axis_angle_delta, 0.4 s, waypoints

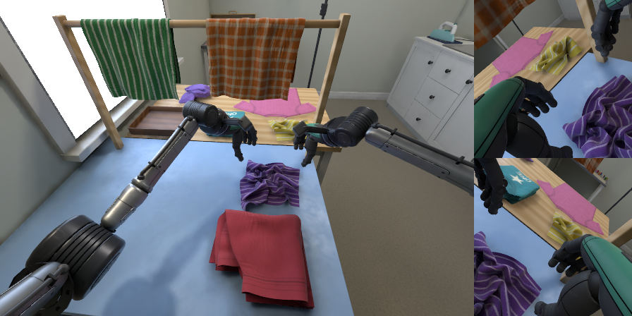R 656 -128 886, 13 13 -98, 97 17 15, 52, tips 15 13 124, 21 80 125, 4 80 125, -13 81 122, -27 82 109. L 667 36 886, 7 -21 -97, -90 42 -15, 58, tips 15 -10 125, 21 -83 126, 4 -83 125, -13 -84 122, -28 -86 109. Base. Head 6 32. Camera 155 9 1282, 76 9 -64, 10 -100 -2

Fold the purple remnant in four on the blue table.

right position: 2.7 0.6 -5.6; rotation: -0.07 0.97 0.23 5.9; gripper: 5.2; thumb: 0.0 0.0 0.0; index: 0.0 0.0 0.0; middle: 0.0 0.0 0.0; ring: 0.0 0.0 0.0; little: 0.0 0.0 0.0
left position: 2.9 -1.7 -5.6; rotation: -0.07 0.69 -0.72 7.2; gripper: 5.8; thumb: 0.0 0.0 0.0; index: 0.0 0.0 0.0; middle: 0.0 0.0 0.0; ring: 0.0 0.0 0.0
base: 0.0 0.0 0.0
head: -0.1 0.0
